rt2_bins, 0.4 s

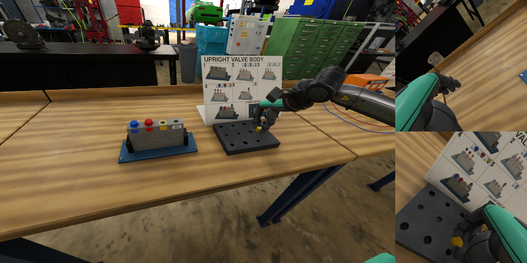R 494 -356 94, 0 -1 -100, 100 -2 0, 12, tips 15 33 124, 23 60 125, 6 60 125, -9 41 58, -21 41 53. L 481 303 299, 0 0 -100, -100 0 0, 96, tips 15 12 123, 21 -106 124, 4 -106 125, -13 -107 122, -28 -104 102. Base. Head -15 28. Camera 179 -24 383, 74 -23 -64, -25 -97 5

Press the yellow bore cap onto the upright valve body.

0 141 192 165 128 128 128 255 128 131 127 128 126 127 128 127 128 127 130 127 128 129 127 128 128 128 128 128 128 0 128 128 128 128 128 128 128 128 128 128 128 128 128 128 128 128 128 128 128 128
